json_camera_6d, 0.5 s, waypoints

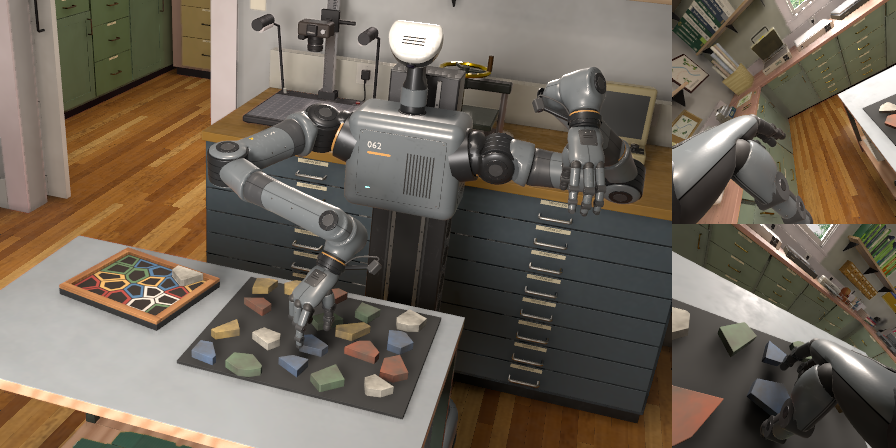R -52 229 1726, -7 91 41, -70 24 -67, 50, tips 17 1 124, 28 91 125, 6 44 74, -13 40 66. L 469 -56 1622, -6 90 42, 1 -42 91, 96, tips 17 13 122, 29 -106 123, 6 -107 125, -18 -107 121. Base. Camera 990, 6 -90 -42
{"right": {"position": [-0.052, 0.229, 1.726], "rotation": [0.709, 0.337, -0.620, -0.702, 0.244, -0.670], "gripper": 0.050, "thumb": [0.017, 0.001, 0.124], "index": [0.028, 0.091, 0.125], "middle": [0.006, 0.044, 0.074], "ring": [-0.013, 0.040, 0.066]}, "left": {"position": [0.469, -0.056, 1.622], "rotation": [-0.998, -0.064, -0.013, 0.015, -0.424, 0.906], "gripper": 0.096, "thumb": [0.017, 0.013, 0.122], "index": [0.029, -0.106, 0.123], "middle": [0.006, -0.107, 0.125], "ring": [-0.018, -0.107, 0.121]}, "base": [0.000, 0.000, 0.000]}

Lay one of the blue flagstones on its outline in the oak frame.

{"right": {"position": [-0.054, 0.247, 1.735], "rotation": [0.708, 0.337, -0.620, -0.702, 0.244, -0.669], "gripper": 0.035, "thumb": [0.017, 0.011, 0.124], "index": [0.027, 0.080, 0.125], "middle": [0.006, 0.044, 0.074], "ring": [-0.013, 0.040, 0.066]}, "left": {"position": [0.469, -0.056, 1.622], "rotation": [-0.998, -0.064, -0.013, 0.015, -0.424, 0.906], "gripper": 0.096, "thumb": [0.017, 0.013, 0.122], "index": [0.029, -0.106, 0.123], "middle": [0.006, -0.107, 0.125], "ring": [-0.018, -0.107, 0.121]}, "base": [0.000, 0.000, 0.000]}
